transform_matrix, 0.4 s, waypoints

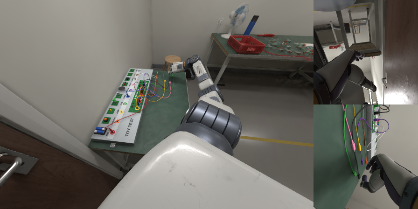R 440 -805 801, 52 -50 -69, 69 72 0, 10, tips 17 29 107, 17 65 108, 7 44 74, -10 40 66, -22 39 59. L 92 278 595, 68 -20 70, -24 85 47, 96, tips 15 12 123, 21 -106 124, 4 -106 125, -13 -107 122, -28 -104 102. Base. Head -55 48. Camera 95 -64 1290, 38 -54 -75, -82 -57 0
right matrix: -0.504 0.690 0.519 0.440 0.477 0.723 -0.500 -0.805 -0.720 -0.005 -0.694 0.801; gripper: 0.010; thumb: 0.017 0.029 0.107; index: 0.017 0.065 0.108; middle: 0.007 0.044 0.074; ring: -0.010 0.040 0.066; little: -0.022 0.039 0.059
left matrix: 0.689 -0.238 0.685 0.092 0.490 0.849 -0.198 0.278 -0.534 0.472 0.701 0.595; gripper: 0.096; thumb: 0.015 0.012 0.123; index: 0.021 -0.106 0.124; middle: 0.004 -0.106 0.125; ring: -0.013 -0.107 0.122; little: -0.028 -0.104 0.102
base: 0.000 0.000 0.000
head: -0.961 0.844

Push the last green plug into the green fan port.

right matrix: -0.428 0.687 0.587 0.451 0.473 0.724 -0.502 -0.817 -0.770 0.063 -0.635 0.771; thumb: 0.018 0.029 0.106; index: 0.018 0.065 0.108; ring: -0.010 0.040 0.065; little: -0.021 0.039 0.059
left matrix: 0.689 -0.238 0.684 0.092 0.490 0.849 -0.198 0.278 -0.534 0.472 0.702 0.595
head: -0.958 0.843
